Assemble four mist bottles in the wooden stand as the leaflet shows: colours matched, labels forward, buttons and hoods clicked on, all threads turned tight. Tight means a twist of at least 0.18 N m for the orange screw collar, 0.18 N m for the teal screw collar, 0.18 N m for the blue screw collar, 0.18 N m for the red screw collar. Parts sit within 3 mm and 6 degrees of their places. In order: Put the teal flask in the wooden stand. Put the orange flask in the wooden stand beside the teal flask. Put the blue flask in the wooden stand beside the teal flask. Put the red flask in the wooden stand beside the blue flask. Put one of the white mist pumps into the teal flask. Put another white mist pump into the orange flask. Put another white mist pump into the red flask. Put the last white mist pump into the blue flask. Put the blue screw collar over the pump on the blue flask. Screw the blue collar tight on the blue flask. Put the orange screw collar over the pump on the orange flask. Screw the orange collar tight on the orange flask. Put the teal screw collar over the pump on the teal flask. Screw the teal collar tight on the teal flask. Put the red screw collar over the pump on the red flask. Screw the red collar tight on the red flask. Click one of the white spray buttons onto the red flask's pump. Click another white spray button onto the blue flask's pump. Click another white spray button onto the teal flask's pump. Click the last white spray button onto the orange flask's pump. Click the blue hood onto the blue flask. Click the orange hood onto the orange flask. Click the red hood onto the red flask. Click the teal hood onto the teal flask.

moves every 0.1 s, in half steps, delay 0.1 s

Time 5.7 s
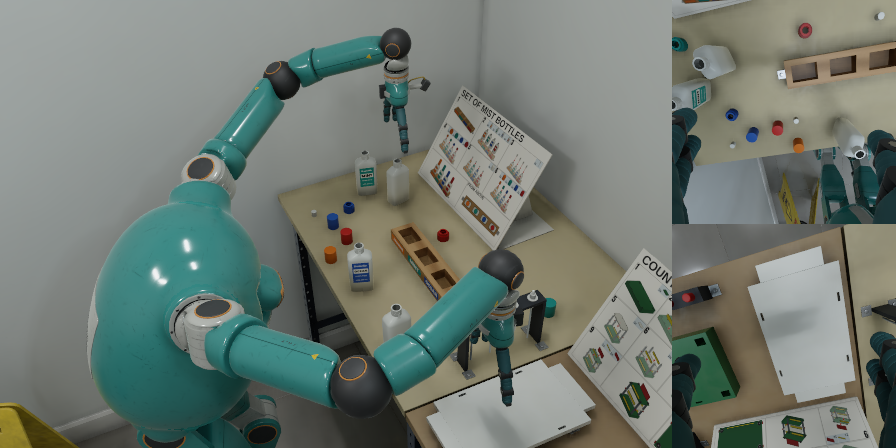C539 R547760462500600499483501598126t500425646i512574647m488574647e488716418 L515739632499600500518500402126t500575645i512426647m488426647e444705644

L471532565500452500500t500488500i500512500m500512500
L468546579500446500500t500489500i500511500m500511500
L465554587500442500500t500492500i500511500m500511500
L465556587503442501500t500494500i500511500m500511500
L465556587503442501500t500495500i500511500m500511500
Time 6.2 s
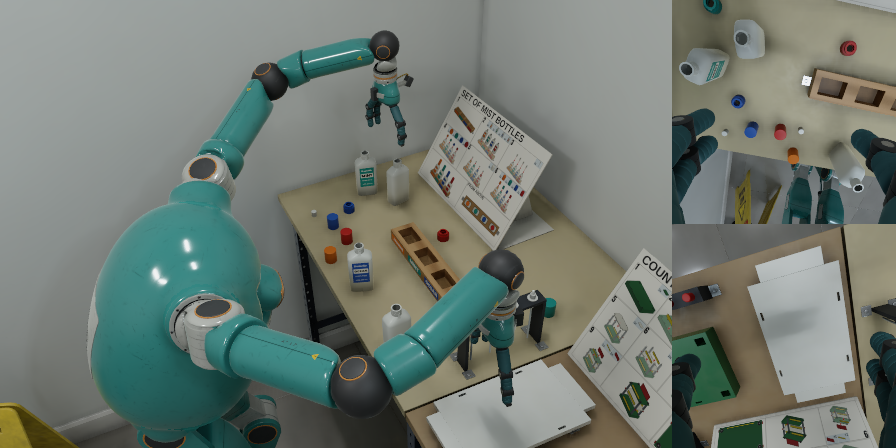C539 R547760462500600499483501598126t500425646i512574647m488574647e488716418 L506750651499600500561501421100t500560646i512443647m488443647e433710652

L465556587500442500500t500494500i500511500m500511500
L465558587500442500500t500493500i500511500m500511500
L466558584501442502500t500492500i500511500m500511500
L469558576503446501500t500492500i500511500m500511500
L472556567502450499500t500491500i500511500m500511500
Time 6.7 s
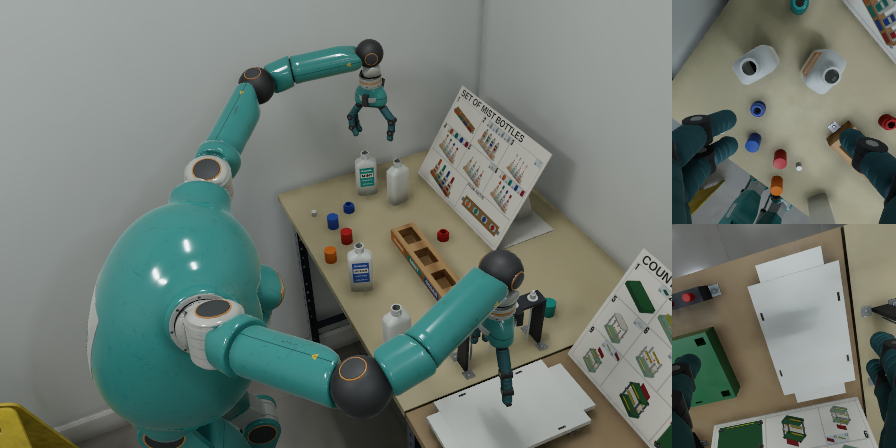C539 R547760462500600499483501598126t500425646i512574647m488574647e488716418 L497766674498600500593502464074t500550646i512459647m488459647e426715656

L480546548502460499500t500491500i500505500m500505500
L488532530500472500500t500491500i500505500m500505500
L496518512500486500500t500490500
Lt500497499i500505499m500505499
L500500500t500487497i500512497m500512497
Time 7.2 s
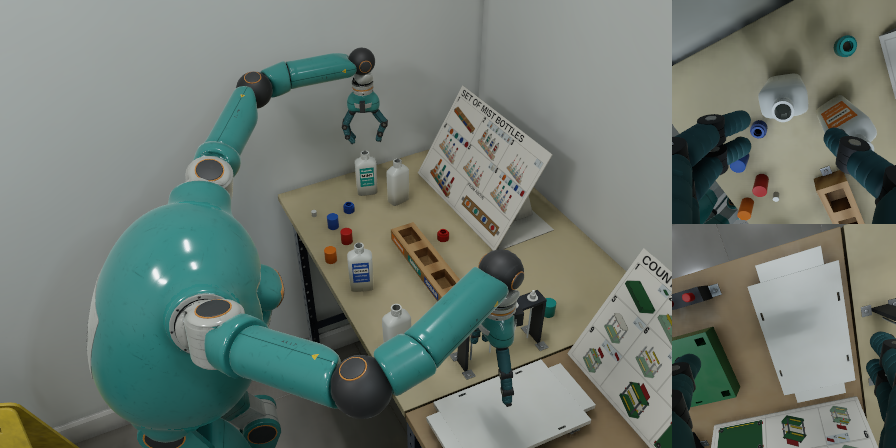C539 R547760462500600499483501598126t500425646i512574647m488574647e488716418 L494775683498600500600502491053t500537646i512467647m488467647e425717656

Lt500497499i500502499m500502499
L500502500t500490498i500506499m500506499e499496498
L500520500501500502500t500497501i500502501m500502501e504498499
L500538500
L501548502t500498501i500502501m500502501
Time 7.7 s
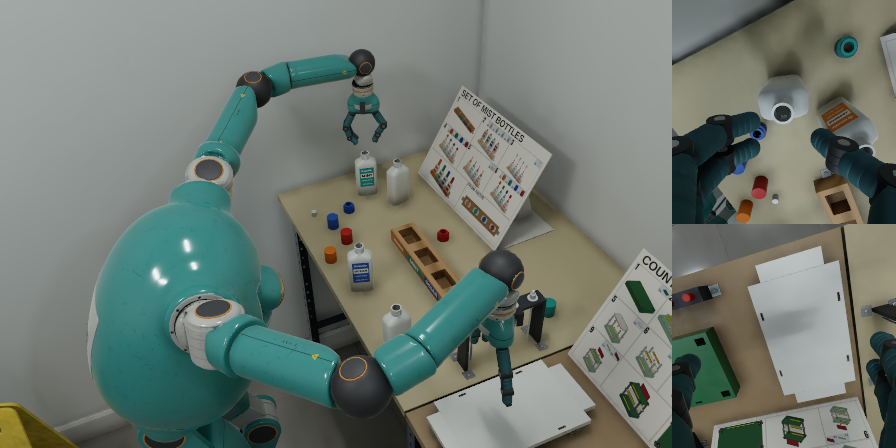C539 R547760462500600499483501598126t500425646i512574647m488574647e488716418 L493777684497600500600503491036t500528644i512475645m488475645e425717656

L501548502t500496501i500503501m500503501
L500538500i500504500m500504500
L500528500t500496500i500504500m500504500
L500518500t500495500i500505500m500505500
L500510500t500495500i500504500m500504500
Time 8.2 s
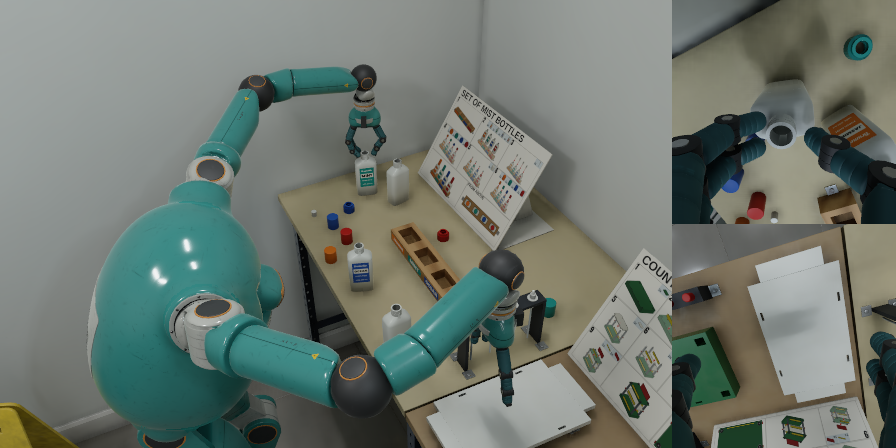C539 R547760462500600499483501598126t500425646i512574647m488574647e488716418 L493788684497600500600503491027t500524646i512479646m488479646e426720657

Lt500495500i500504500m500504500
Lt500495500i500505500m500505500
L500500500t500495500
Lt500499500i500505500m500502500
Lt500495498i500503499m500503499
Lt500490496i500507497m500507497
